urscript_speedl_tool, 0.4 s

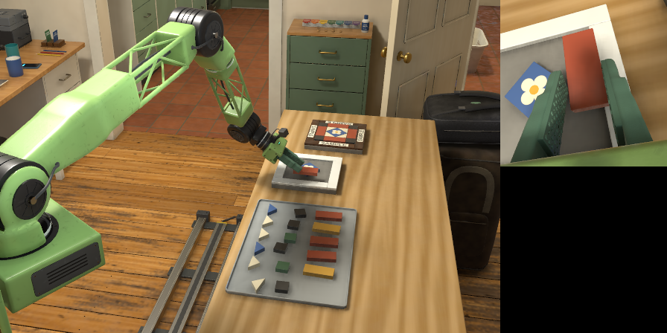R 164 996 1762, 80 57 -19, -23 0 -97, 33. Base. Camera 1886, -1 49 87, 100 1 0

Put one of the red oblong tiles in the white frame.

speedl(in_tool([-0.021, -0.018, 0.011, 0.00, 0.00, 0.00]), a=5)
rq_move(183)
set_base([0.000, 0.000, 0.000])
